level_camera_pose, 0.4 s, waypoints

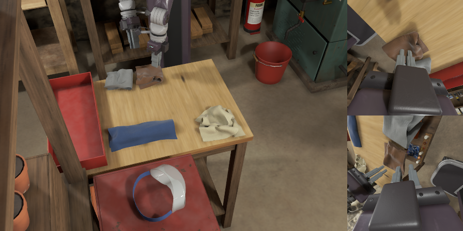R -202 976 1328, 14 83 -54, -56 51 65, 21. L -105 1000 1230, -13 99 -8, -47 -13 -87, 8. Base. Camera 1874, -2 74 68, 100 3 0
R450744582514583446444551565021 L474750558487599492453487413008 B500500500

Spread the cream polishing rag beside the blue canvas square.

R451739581512587453426540554024 L484745560488599491439486422011
